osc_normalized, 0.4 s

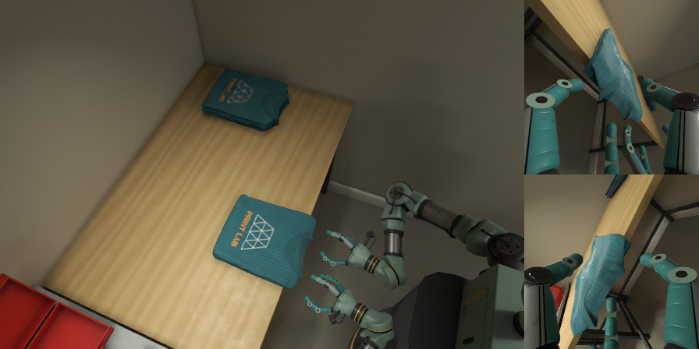R 523 -174 27, 95 -25 -18, -17 4 -98, 93, tips 0 -55 147, 47 27 147, -47 27 147. L 522 0 29, 95 -25 -18, 17 -5 98, 92, tips 0 54 147, 47 -27 147, -47 -27 147. Base. Camera 517 396 1297, 23 -49 -84, -92 -39 -3

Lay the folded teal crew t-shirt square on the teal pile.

[0.004, -0.018, -0.066, 0.001, 0.001, 0.036, -0.50, 0.000, -0.013, 0.000, 0.013, 0.006, 0.000, -0.013, 0.009, 0.000, 0.004, -0.022, -0.065, 0.001, 0.002, 0.034, -0.50, 0.000, 0.016, 0.000, 0.013, -0.009, 0.000, -0.013, -0.009, 0.000, 0.000, 0.000, 0.000]
